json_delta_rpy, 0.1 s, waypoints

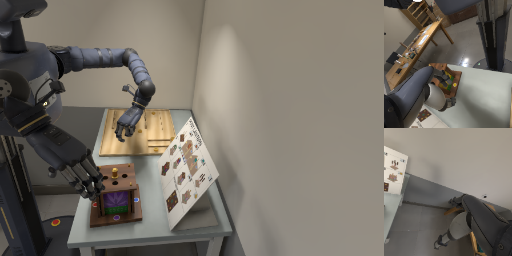R 400 -421 417, 0 0 -100, 97 -26 0, 96, tips 15 -12 123, 21 106 124, 4 106 125, -13 107 122, -28 104 102. L 387 77 217, -3 1 -100, 51 86 -1, 34, tips 15 -22 125, 24 -71 125, 6 -71 125, -10 -40 66, -21 -39 60. Base. Camera 615 -836 817, 5 87 -50, 99 1 11

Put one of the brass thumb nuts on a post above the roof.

{"right": {"position": {"x": -0.3, "y": 0.2, "z": 0.2}, "rotation": {"roll": -0.3, "pitch": 0.2, "yaw": 0.5}, "thumb": {"thumb_x": 0.0, "thumb_y": 0.1, "thumb_z": 0.0}}, "left": {"position": {"x": -1.0, "y": 53.2, "z": -9.3}, "rotation": {"roll": 0.8, "pitch": 0.8, "yaw": 1.1}, "thumb": {"thumb_x": 0.1, "thumb_y": 0.2, "thumb_z": 0.0}, "index": {"index_x": 0.0, "index_y": 0.4, "index_z": 0.0}, "middle": {"middle_x": 0.0, "middle_y": 0.4, "middle_z": 0.0}, "ring": {"ring_x": 0.0, "ring_y": 0.0, "ring_z": 0.1}, "little": {"little_x": 0.1, "little_y": 0.0, "little_z": 0.0}}, "base": {"forward": 0.2, "left": 0.1, "turn_left": 0.1}}
